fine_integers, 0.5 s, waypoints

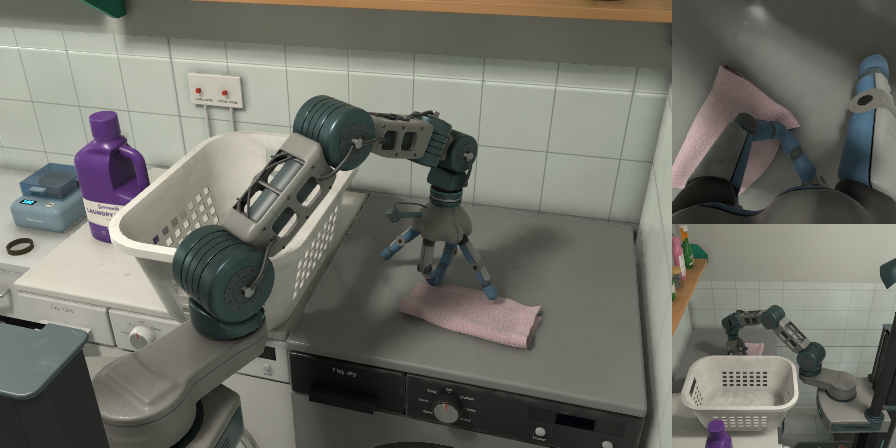R 590 -312 21, -12 4 -99, 93 -34 -13, 0, tips 0 -9 153, 117 0 144, 0 5 152, -117 0 144. Camera -529 -492 811, 81 28 -51, 31 -95 -3
59003,-31153,2140,-24861,-17428,1163,0,0,-916,15337,11704,0,14414,0,489,15216,-11710,0,14397

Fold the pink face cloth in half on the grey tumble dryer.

58336,-30851,2151,-25067,-17583,876,0,0,-986,15489,12182,0,14022,0,674,15384,-12191,0,13987
